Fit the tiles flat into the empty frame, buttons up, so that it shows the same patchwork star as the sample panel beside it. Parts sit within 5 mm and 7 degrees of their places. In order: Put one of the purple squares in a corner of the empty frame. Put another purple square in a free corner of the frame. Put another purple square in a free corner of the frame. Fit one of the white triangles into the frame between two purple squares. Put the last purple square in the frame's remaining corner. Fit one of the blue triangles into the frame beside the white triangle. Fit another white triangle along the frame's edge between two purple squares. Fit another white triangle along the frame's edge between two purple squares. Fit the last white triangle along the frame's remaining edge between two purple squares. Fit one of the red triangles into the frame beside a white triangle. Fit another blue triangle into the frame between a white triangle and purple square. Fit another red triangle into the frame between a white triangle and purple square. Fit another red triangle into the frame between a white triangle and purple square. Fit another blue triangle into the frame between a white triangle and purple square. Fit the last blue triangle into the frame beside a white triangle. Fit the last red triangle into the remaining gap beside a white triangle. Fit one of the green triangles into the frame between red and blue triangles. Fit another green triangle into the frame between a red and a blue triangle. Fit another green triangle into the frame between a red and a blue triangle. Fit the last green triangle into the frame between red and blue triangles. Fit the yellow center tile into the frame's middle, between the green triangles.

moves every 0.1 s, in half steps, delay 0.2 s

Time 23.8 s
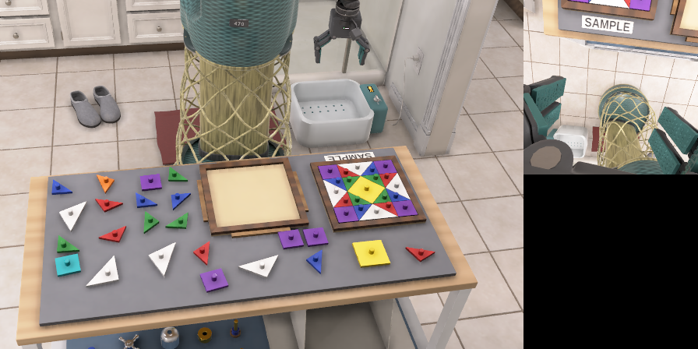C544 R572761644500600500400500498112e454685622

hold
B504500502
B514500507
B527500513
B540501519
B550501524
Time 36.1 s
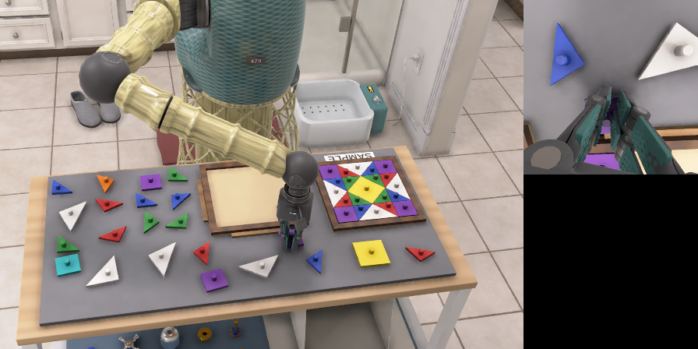C544 R539811521500600499401500515012e427719552

R489464573
R486480589502502502500
R487492597
R487496597502502500500
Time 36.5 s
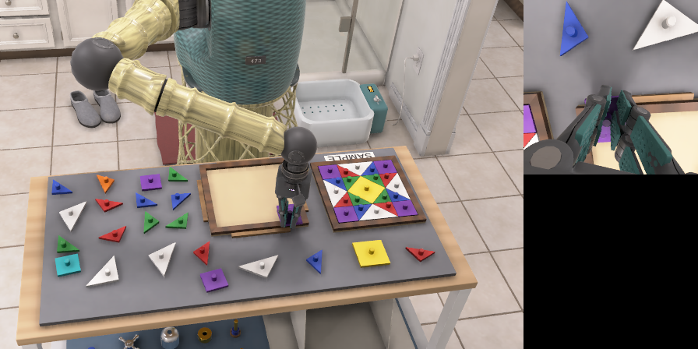C544 R537803535500600499401500516012e422712555

R485500597e481494507
R485500597502502500500
R485502597502502500500
R487500597502502500500
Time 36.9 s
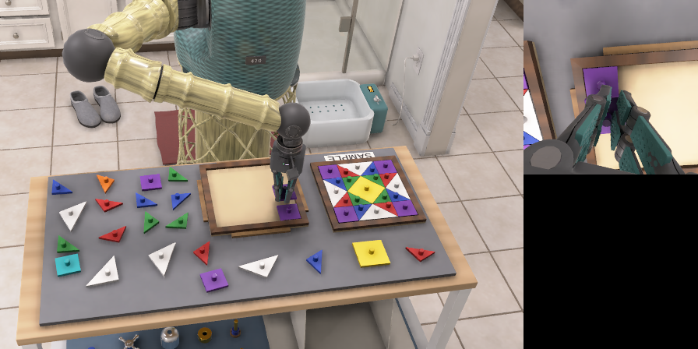C544 R534803556500600499401500517012e418709557

R488504593502502500500
R487508585e502498500
R489516571502502500500e505506497
R492518553
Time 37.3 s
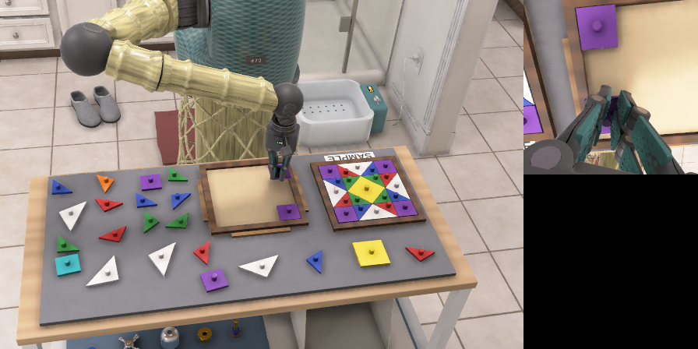C544 R531803576500600499402500518012e418707557

R498512528
hold
R500500500
hold
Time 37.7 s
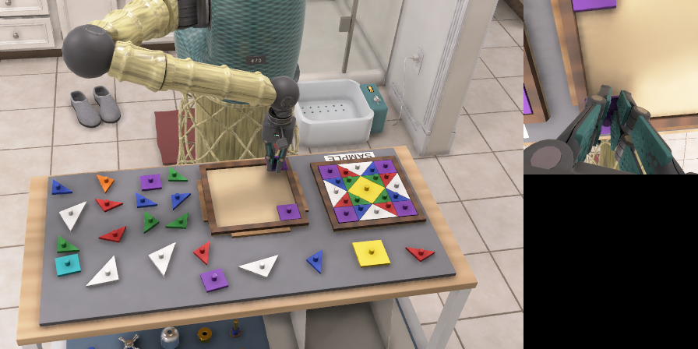C544 R530806583500600500402500519012e419708557

R500502500
R500514500
R500526500
R500528500
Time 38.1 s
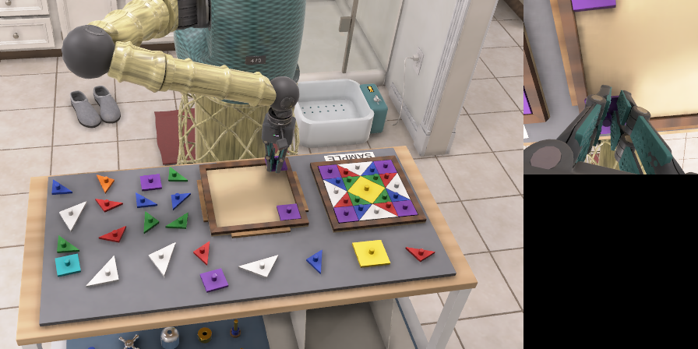C544 R529807583500600500402500519012e419708557

R500522500
R502514502
R503508505
hold
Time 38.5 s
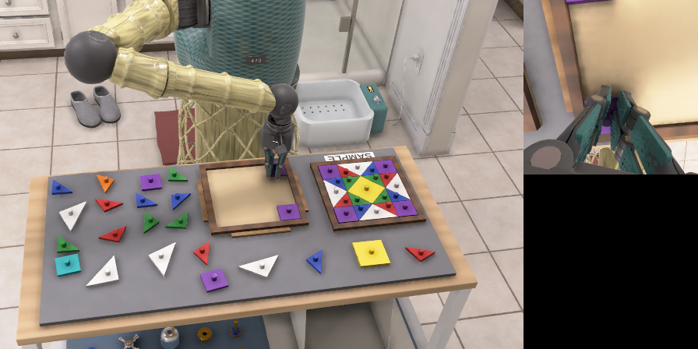C544 R529812583500600500402500519012e420711556

R502502502
hold
hold
R500500500500500500510
R500500500500500500507
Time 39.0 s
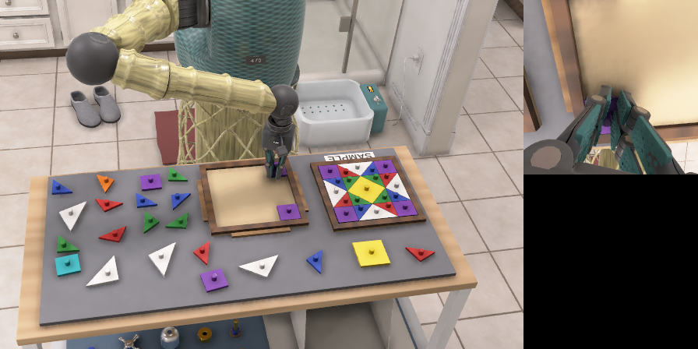C544 R530813583500600500402500519012e421711555

hold
hold
R500498500
R500480500
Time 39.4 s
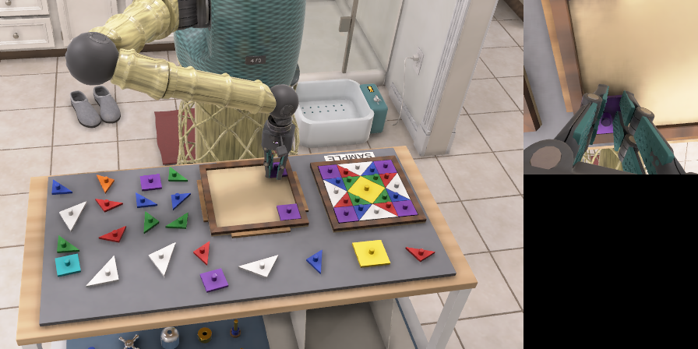C544 R530813583500600500402500519019e421711555

R499462496
R491462476500504500500
R481472451500508500521e459496514
R469484424500510500500e447504516
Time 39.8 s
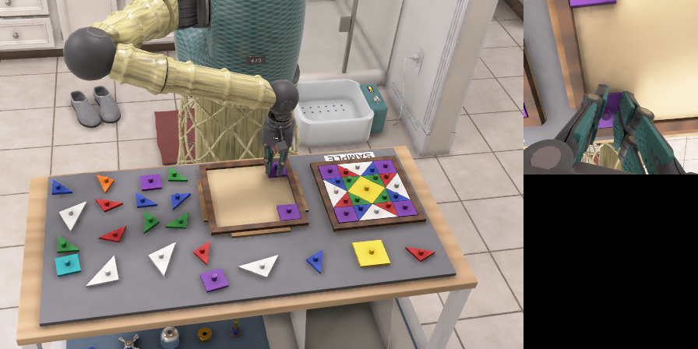C544 R529807581500600500402500520019e418708557

R462494407500510500500e445510516
R461496401500508500500e451514515
R461498401500508500500
R461500401498510502500
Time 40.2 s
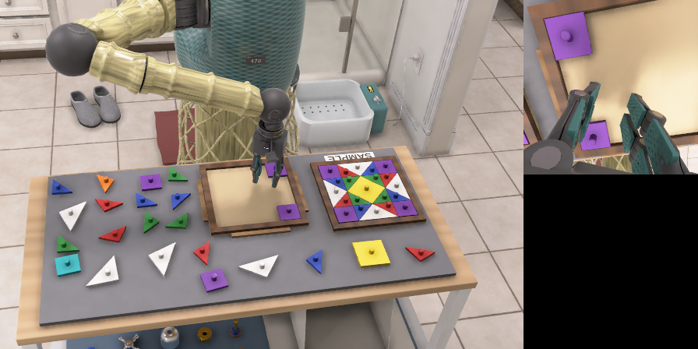C544 R521804562500600500404500527040e406710560

R459500401498510502500
R461500401498510500500
R461500401498510500500
R461500401498510500500e485516504
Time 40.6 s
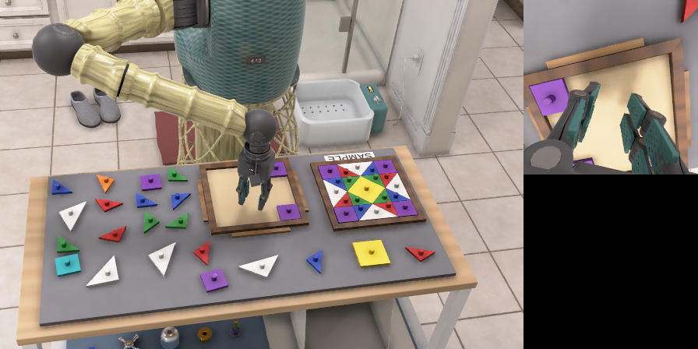C544 R513804541500600500406500534040e399712563

R461500399498508502500e488516502
R461500401498508502500
R461500401500510500500
R463500401500510500500
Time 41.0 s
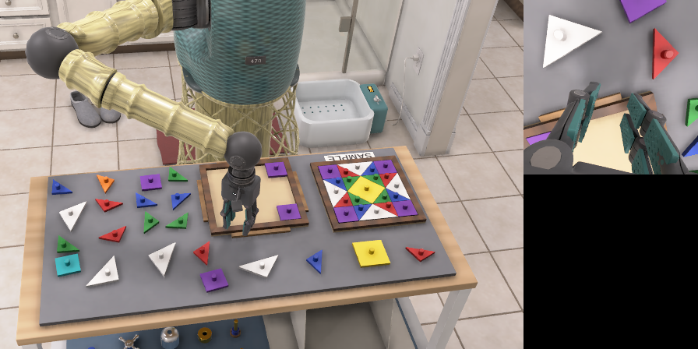C544 R504804519500600500408500540040e396715564

R461500401498510500500
R462504403498508502500
R465508412498508502500
R472514429498508502500
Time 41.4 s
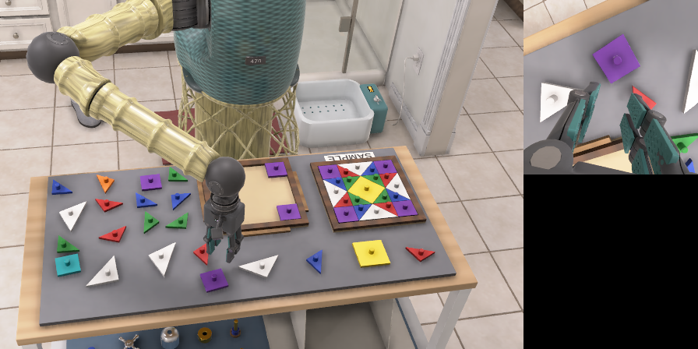C544 R495805498500600501411500546040e397717562

R480518446498508500500
R490512472
hold
R504500501498500502500
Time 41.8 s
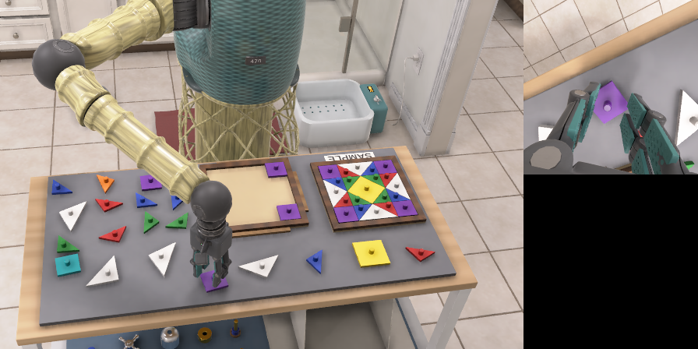C544 R490808486500600500414500551040e400720561

hold
R502502500500500500490
R502510502500500500500
R502520502498502500488
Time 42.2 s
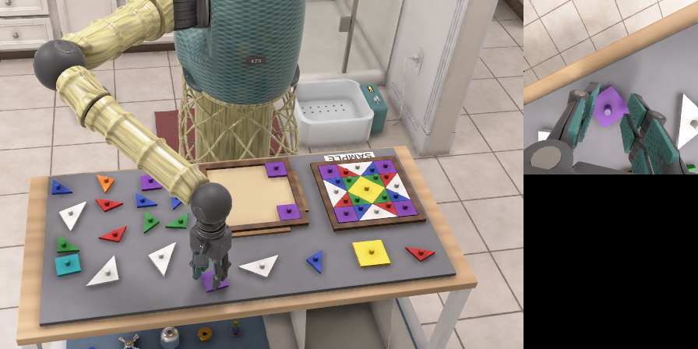C544 R491808486499600500414500551039e400720560

R502526502
R502526500
R502518500
R500510500
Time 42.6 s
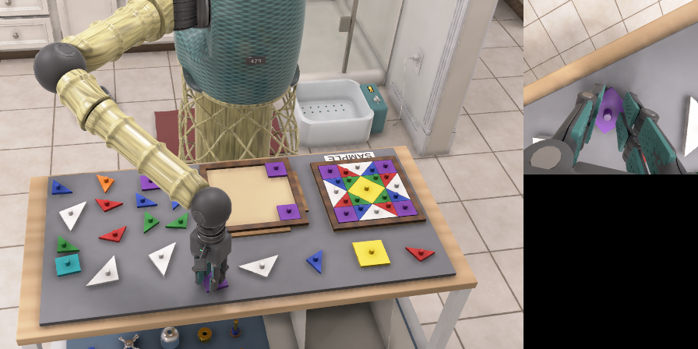C544 R491813486500600499414500551027e400722560

hold
hold
R502500500500500502473
hold
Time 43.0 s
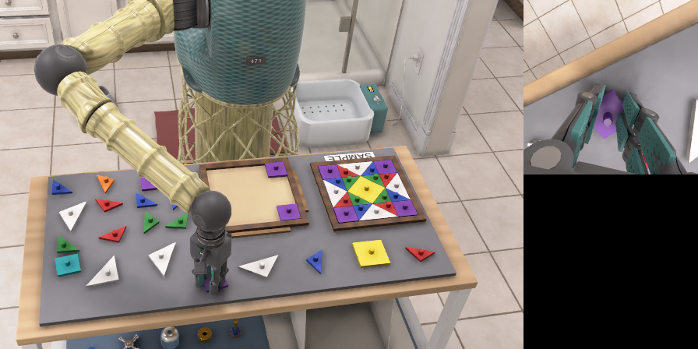C544 R491814486500600499414500551027e400723560

hold
hold
hold
R500500500
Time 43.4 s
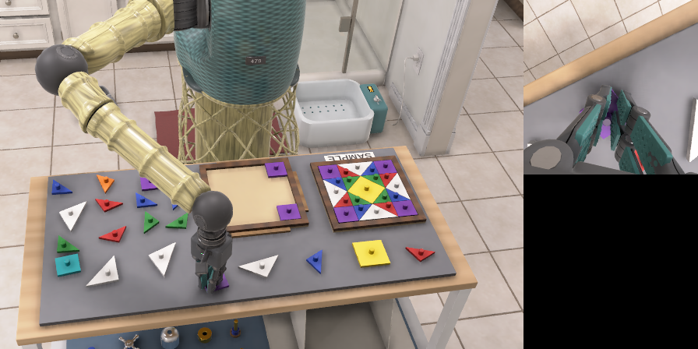C544 R491814486499600499414499551012e401723560

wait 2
R500478500
R501458504
R504446525500502498500
R507450550500506500500e473480516
R507464572500510500500e464482521
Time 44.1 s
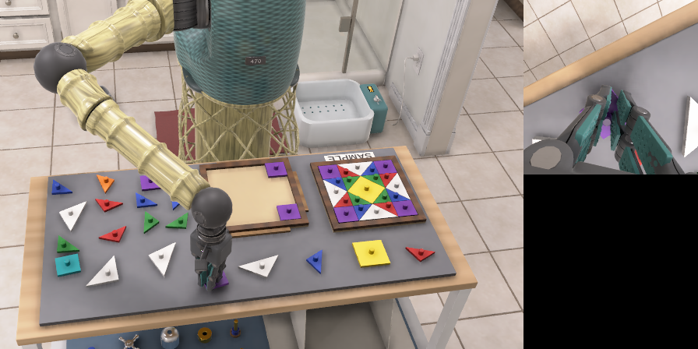C544 R491809487499600499414500552012e399719561

R507480586502510500500e466480521
R508494592502508500500
R510498595502508500500
R510500595502510498500
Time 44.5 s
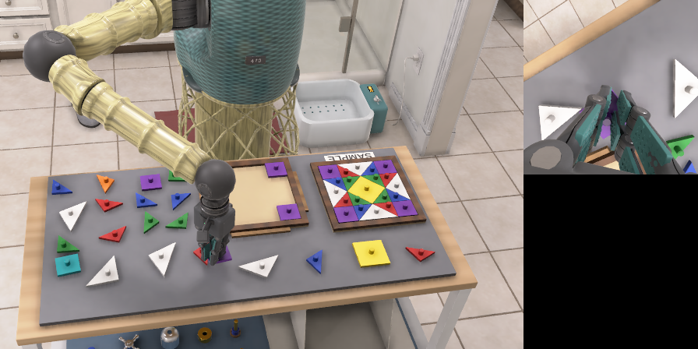C544 R492802503499600498418500557012e392715566

R510500593502510498500
R508504590502508500500
R509510584502508500500
R508516568502508500500
